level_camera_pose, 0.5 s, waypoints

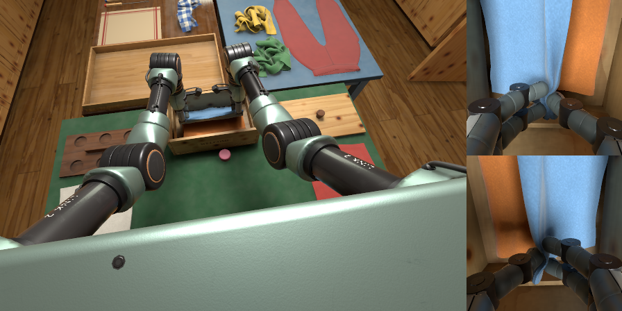R 14 678 500, 0 100 -2, -16 2 99, 0, tips 0 -9 146, 12 6 147, -12 6 146. L -184 679 468, 0 100 -2, 16 -2 -99, 0, tips 0 11 146, 12 -4 147, -12 -5 147. Base. Camera 769, 0 91 41, 100 0 0
R503670375500600498484502599000t500500500i500500500m500500500 L454670367500600498516498401000t500500500i500500500m500500500 B500500500

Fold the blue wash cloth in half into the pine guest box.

R504676370501600491484509598000t500524487i500481490m500482491 L455676362501600491516491402000t500477488i500517491m500517492
